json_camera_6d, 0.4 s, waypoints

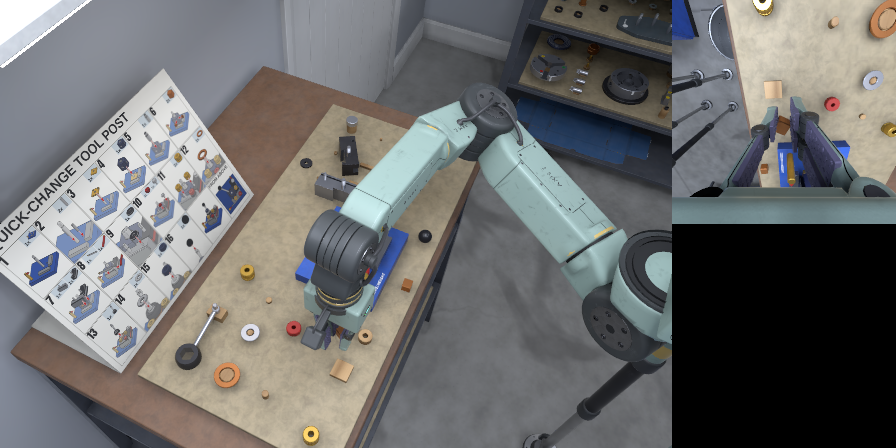R 2 172 881, -2 60 80, -88 -39 27, 15. Base. Camera 906, 1 -60 -80
{"arm": {"position": [0.002, 0.172, 0.881], "rotation": [-0.475, 0.700, -0.533, -0.880, -0.391, 0.270], "gripper": 0.015}, "base": [0.000, 0.000, 0.000]}

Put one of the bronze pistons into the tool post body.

{"arm": {"position": [0.028, 0.118, 0.898], "rotation": [0.125, 0.796, -0.592, -0.992, 0.090, -0.087], "gripper": 0.012}, "base": [0.000, 0.000, 0.000]}
